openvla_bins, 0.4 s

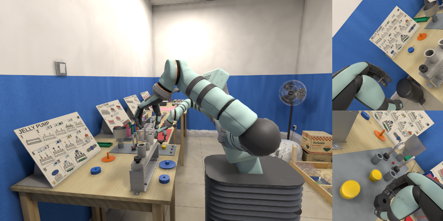R -36 211 1224, 2 98 19, -100 2 -2, 25, tips 13 20 104, 18 58 105, 3 56 105. L -60 53 600, 1 98 17, 97 3 -24, 40, tips 13 -13 104, 18 -65 105, 3 -65 105. Base. Camera 467, -2 -98 -18

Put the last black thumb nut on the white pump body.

116 94 67 129 162 135 32 129 130 128 128 127 128 128 128 128 128 128 128 128 128 128 125 128 128 128 128 128 128 128 128 128 128 128 128
